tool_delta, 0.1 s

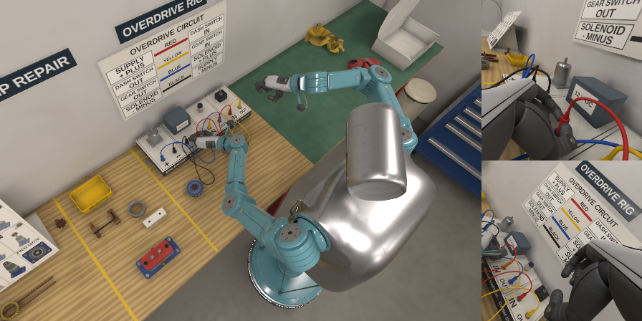R 156 862 757, -30 93 20, -87 -35 34, 13, tips 17 27 107, 18 66 108, 6 44 74. L -112 1085 714, -45 51 73, 87 8 48, 2, tips 20 -34 107, 19 -57 108, 7 -45 63. Base. Camera 1141, 7 88 48, 100 -8 0

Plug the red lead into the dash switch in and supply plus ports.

R500501501500500500501t500500500i500500500m500499500 L487501506501499502498t500478486i505520486m500500500 B500500500
